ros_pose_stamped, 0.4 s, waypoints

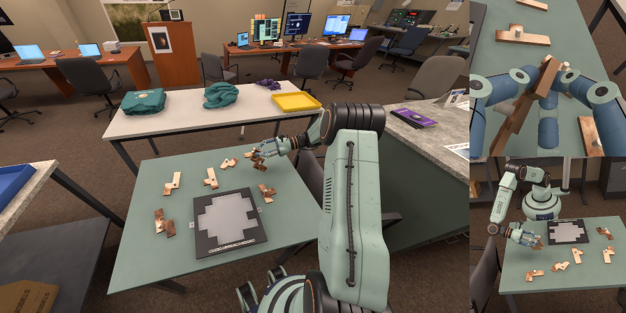R 510 -123 143, 32 89 -31, 89 -40 -21, 4, tips 0 -16 146, 5 4 146, -6 4 146. Base. Camera 49 180 663, 65 -26 -71, -37 -93 0
pose: {position: {x: 0.5101, y: -0.1233, z: 0.1428}, orientation: {x: -0.710, y: -0.388, z: -0.440, w: 0.388}}
gripper: {position: 0.0040}
thumb: {thumb_x: 0.0000, thumb_y: -0.0164, thumb_z: 0.1463}
index: {index_x: 0.0050, index_y: 0.0043, index_z: 0.1462}
middle: {middle_x: -0.0056, middle_y: 0.0041, middle_z: 0.1460}
base: {forward: 0.0000, left: 0.0000, turn_left: 0.000}

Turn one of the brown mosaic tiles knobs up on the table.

pose: {position: {x: 0.5342, y: -0.1237, z: 0.1169}, orientation: {x: -0.795, y: -0.200, z: -0.369, w: 0.439}}
gripper: {position: 0.0047}
thumb: {thumb_x: 0.0000, thumb_y: -0.0003, thumb_z: 0.1381}
index: {index_x: -0.0130, index_y: -0.0080, index_z: 0.1320}
middle: {middle_x: 0.0129, middle_y: -0.0071, middle_z: 0.1326}
base: {forward: 0.0000, left: 0.0001, turn_left: 0.000}
